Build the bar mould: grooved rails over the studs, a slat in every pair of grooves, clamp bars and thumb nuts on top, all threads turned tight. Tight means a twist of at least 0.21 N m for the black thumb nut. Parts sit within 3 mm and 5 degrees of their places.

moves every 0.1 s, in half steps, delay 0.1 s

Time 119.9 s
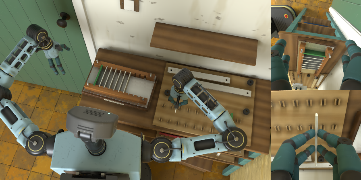C565 R542822391502600499403502525000t519493631i519509631m481508631r481492630e589776336 L407807436524597498506500600112t519566631i519434631m481434631r481566631e356771372

R378488558
R376488559501502504500
R376490559503504503500
R375494557
R376500559e408476599
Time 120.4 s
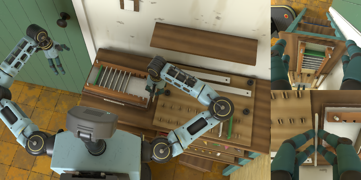C565 R518820403501600499404501527000t519493631i519509631m481508631r481492630e578768357 L407807436524597498506500600112t519566631i519434631m481434631r481566631e356771372

R382506557e404480587
R396520548501502502500
R415532538
R445540524
R471540514
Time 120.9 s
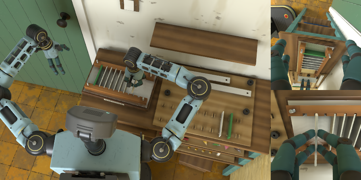C565 R494823414501600499404501528000t519493631i519509631m481508631r481492630e559765375 L407807436524597498506500600112t519566631i519434631m481434631r481566631e356771372

R491528505
hold
R502504499503500501500
hold
hold
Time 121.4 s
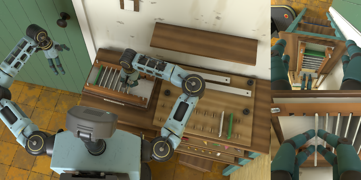C565 R490828416500600499404501528000t519493631i519509631m481508631r481492630e556767378 L407807436524597498506500600112t519566631i519434631m481434631r481566631e356771372

R501500497
R501504497501498502500
R502508499501496504500
R502512499
R502512499
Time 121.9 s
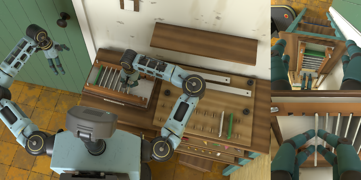C565 R490829417499600500404499527000t519493631i519509631m481508631r481492630e556768378 L407807436524597498506500600112t519566631i519434631m481434631r481566631e356771372

R501512497500498500500
R499510498
R499508498
hold
hold
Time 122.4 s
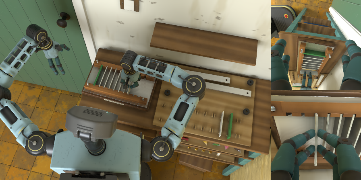C565 R490832417499600500403499526000t519493631i519509631m481508631r481492630e557769378 L407807436524597498506500600112t519566631i519434631m481434631r481566631e356771372

hold
R501510497
R501522497t500509496i500485493m500488494
R501532497
R501532497t500507497i500489495m500491496r500509496
R501524497t500502499i500496499m500497499r500503499
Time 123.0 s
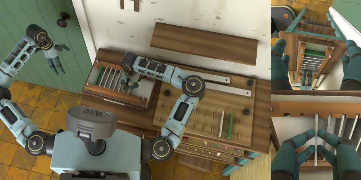C565 R490836417499600500403499526000t519493631i519509631m481508631r481492630e557771378 L407807436524597498506500600112t519566631i519434631m481434631r481566631e356771372

Rt500499500i500501500m500501500r500499500
Rt500497500i500503500m500503500r500497500
R501498497t500495500i500505500m500505500r500495500
R501484497t500493500i500506500m500506500r500494500
R503466497i500504500m500504500e501478496
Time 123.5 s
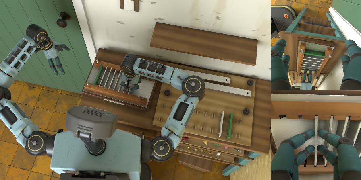C565 R490838417499600500403499526006t519490631i519512632m481511631r481489631e557772378 L407807436524597498506500600112t519566631i519434631m481434631r481566631e356771372

R514446491t500498499i500501499r500498500e511474488
R532438483e526472477
R564444469
R593458456
R617474446
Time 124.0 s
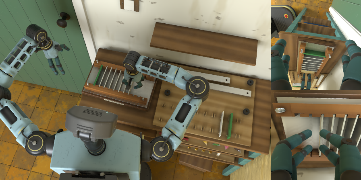C565 R495828414499600501403499526014t519485631i519515631m481515631r481485631e561767374 L407807436524597498506500600112t519566631i519434631m481434631r481566631e355771372

R628486440
R631494437497498497500
R629498438e578524389
R629502438e567528382
R629504438
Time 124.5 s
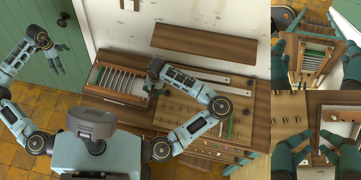C565 R524825401499600501403498525014t519485631i519515631m481515631r481485631e584772348 L407807436524597498506500600112t519566631i519434631m481434631r481566631e356771372

R629504438
R629504436499498496500
R629506438
R629506438
R629506438
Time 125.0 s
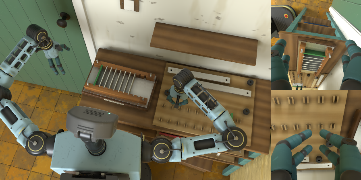C565 R552826388499600501403499524014t519485631i519515631m481515631r481485631e591782320 L407807436524597498506500600112t519566631i519434631m481434631r481566631e356771372

R630506435
R630508435e481540409
R630510435497498497500e479536421
R627516438e479520433
R623522439e479508442
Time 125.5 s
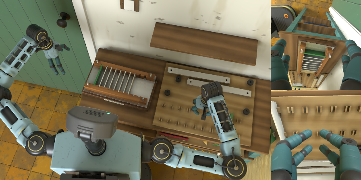C565 R577827376499600501403499524014t519485631i519515631m481515631r481485631e588789302 L407807436524597498506500600112t519566631i519434631m481434631r481566631e356771372

R611532446499500496500e482500449
R592542454e483504461
R561548468
R534546483
R514532491
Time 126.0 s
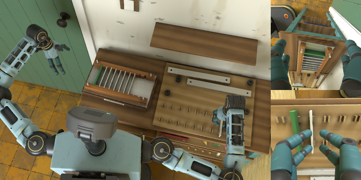C565 R600835366499600500403499523014t519485631i519515631m481515631r481485631e584791291 L407807436524597498506500600112t519566631i519434631m481434631r481566631e356771373

hold
hold
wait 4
R497498499
hold
hold
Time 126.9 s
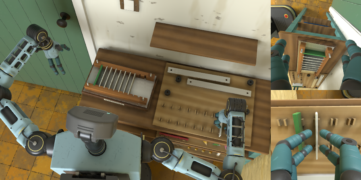C565 R601839365501600500403501523014t519485631i519515631m481515631r481485631e584791291 L407807436524597498506500600112t519566631i519434631m481434631r481566631e356771373

R497498499
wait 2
R497508499
R497518499499500498500
R497524499
R497524499t500504500i500496500m500495500r500504500
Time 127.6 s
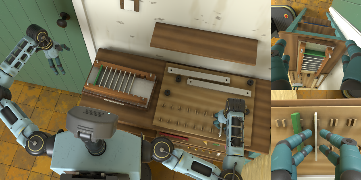C565 R600841365501600499403501523014t519485631i519515631m481515631r481485631e584791291 L407807436524597498506500600112t519566631i519434631m481434631r481566631e356771373

R497516499
R497510499502498499500i500496500m500495500r500504500
Rt500504500i500496500m500495500r500504500
Ri500496500m500495500r500504500
R499498498t500504500i500496500m500495500r500504500
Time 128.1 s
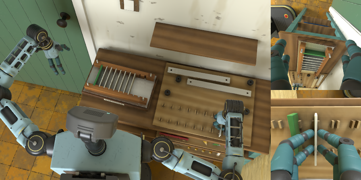C565 R600843365501600500403501522003t519491631i519509631m481509632r481490631e584791290 L407807436524597498506500600112t519566631i519434631m481434631r481566631e356771373

R499496498t500501500i500499500m500497499r500502500
R499482498t500503498i500494497m500493496r500507497
R497466499t500506497i500489495m500488494r500511495
R492444501t500508496i500488494m500487493r500513493
R481432506r500512494e507500515
R456432520500502500500t500507497e512498524
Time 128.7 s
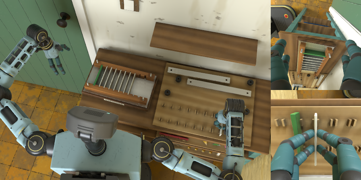C565 R600837365502600500403501522000t519492630i519508630m481507631r481491631e584790291 L407807436524597498506500600112t519566631i519434631m481434631r481566631e356771373

R427440534e517496539
R401452546e522486554
R385464554e524480562
R377474556499502503500e524476576
R373480557e523474585
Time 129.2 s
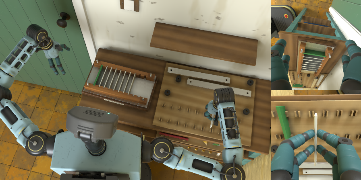C565 R582826374502600500403502523000t519492630i519508630m481507631r481491631e588788302 L407807436524597498506500600112t519566631i519434631m481434631r481566631e356771373

R372482558
R372486558501502502500
R372486558
R372486558501502504500
R371486556501502504500
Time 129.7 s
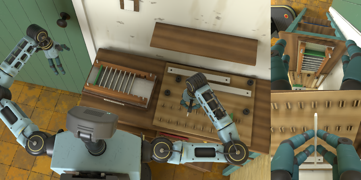C565 R558823386502600499403502525000t519492630i519508630m481507631r481491631e591782319 L407807436524597498506500600112t519566631i519434631m481434631r481566631e356771372

R371488556
R372488558e461460628
R372490558501502504500e448458626
R372492558e436460621
R372494558e426468616
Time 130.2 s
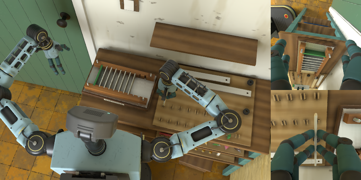C565 R531820398502600499404502526000t519492630i519508630m481507631r481491631e585773347 L407807436524597498506500600112t519566631i519434631m481434631r481566631e356771372

R372498558503502503500e417474608
R375506557e410484600
R389520548e419492581
R410534539503502501500
R443544525
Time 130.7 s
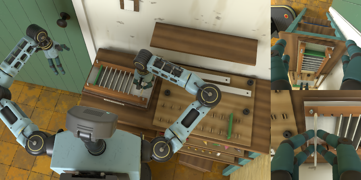C565 R504821411501600499404501527000t519492630i519508630m481507631r481491631e568768369 L407807436524597498506500600112t519566631i519434631m481434631r481566631e356771372

R469544514
R489530504
hold
R499504498
R501500497501500502500
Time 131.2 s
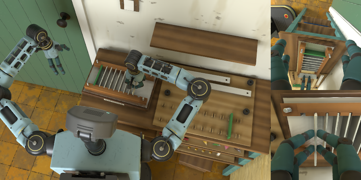C565 R496828415501600500404501528000t519492630i519508630m481507631r481491631e561770375 L407807436524597498506500600112t519566631i519434631m481434631r481566631e356771372

hold
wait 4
R502500499
hold
hold
R501500497
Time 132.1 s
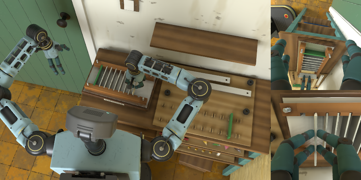C565 R496828415500600500404500528000t519492630i519508630m481507631r481491631e562770375 L407807436524597498506500600112t519566631i519434631m481434631r481566631e356771372

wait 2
R501502497
R499506498501498497500
R499510498
R499512498501498497500
R501512497
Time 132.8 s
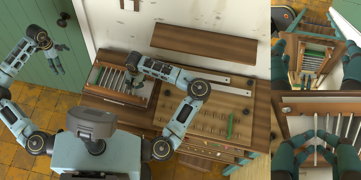C565 R496830415501600500404501527000t519492630i519508630m481507631r481491631e561771375 L407807436524597498506500600112t519566631i519434631m481434631r481566631e356771372

R501510497
R502508499
Rm500489495r500512494
hold
hold
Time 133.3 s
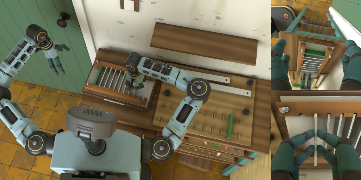C565 R496832415501600500404501527000t519492630i519508630m481507631r481491631e561771375 L407807436524597498506500600112t519566631i519434631m481434631r481566631e356771372

R501512497
R501524497
R501534497
R499534498t500505498i500492496m500491496r500509496
R499526498t500502499i500497499m500497499r500503499
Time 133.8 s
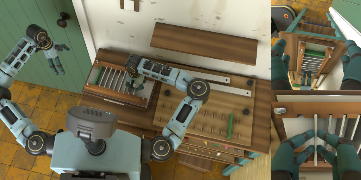C565 R496837415502600500404501527000t519492630i519508630m481507631r481491630e561774376 L407807436524597498506500600112t519566631i519434631m481434631r481566631e356771372

Rt500499500i500501500m500501500r500499500
Rt500497500i500503500m500503500r500497500
R501498497t500496500i500503500m500503500r500497500
R501486497
R503468497t500495500i500506500m500507500r500495500e497482499
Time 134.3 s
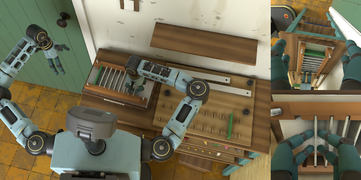C565 R496838415501600500404501527007t519488630i519511631m481510631r481488631e561774376 L407807436524597498506500600112t519566631i519434631m481434631r481566631e356771372

R512450492
R527440485t500497501i500505500r500496500
R555444474t500498501m500503500
R584456461500498500500
R608472451
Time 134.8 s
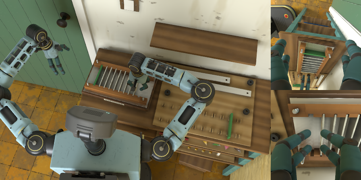C565 R504827411501600501404501527018t519483631i519517631m481517631r481483631e568770369 L407807436524597498506500600112t519566631i519434631m481434631r481566631e356771372

R619482445
R624492441e578514395
R624498441497498499500
R624500441
R624502441
